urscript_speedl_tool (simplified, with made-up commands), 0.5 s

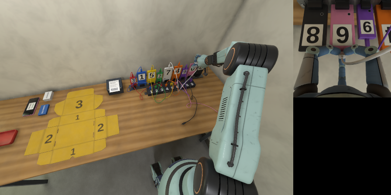R 386 571 740, -18 70 70, -92 -36 13, 11, tips 0 -13 131, 11 6 130, -13 7 131. Base. Camera 1509, 0 82 58, 100 0 0

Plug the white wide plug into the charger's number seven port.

speedl(in_tool([0.021, 0.007, -0.099, -0.04, 0.11, 0.02]), a=5)
rq_move(255)
set_thumb([0.000, 0.005, -0.003])
set_index([-0.009, -0.006, -0.003])
set_middle([0.006, -0.003, -0.004])
set_base([0.000, 0.000, 0.000])
